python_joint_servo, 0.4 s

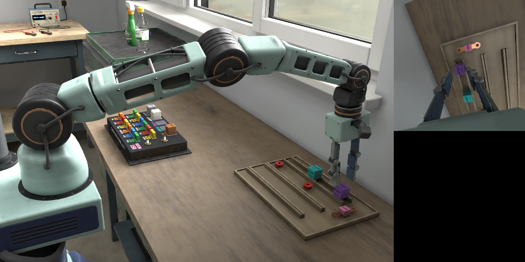R joints 15 69 22 41 -22 67 -90, 740 -97 89, 10 -2 -100, -100 1 -10, 43. Torso joints 370. Base. Camera -15 -785 645, 39 82 -41, 91 -42 0
arm.servo_j([0.262, 1.208, 0.379, 0.714, -0.389, 1.168, -1.564])
arm.gripper.move(0.043)
torso.move(0.370)
base.move(0.000, 0.000, 0.000)

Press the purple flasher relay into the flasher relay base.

arm.servo_j([0.263, 1.240, 0.373, 0.718, -0.392, 1.132, -1.564])
